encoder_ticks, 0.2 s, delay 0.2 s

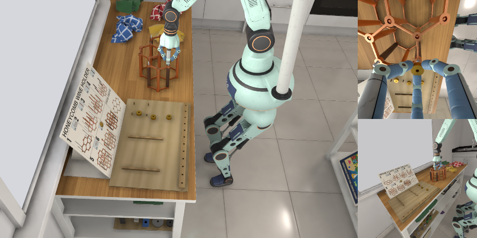R joints 11 12 123 6 36 -155, 374 -68 187, 3 2 -100, -76 65 -1, 20, tips 0 -18 146, 16 8 145, -16 9 146. Torso joints 268. Base. Camera 570 1184 1189, -14 -65 -75, -99 15 6
2174,2180,3450,2111,2452,288,20,0,-18,146,16,8,145,-16,9,146,268,0,0,2048

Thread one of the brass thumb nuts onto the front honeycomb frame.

2174,2184,3452,2112,2447,288,5,0,-11,143,6,5,141,-5,2,140,268,0,0,2048
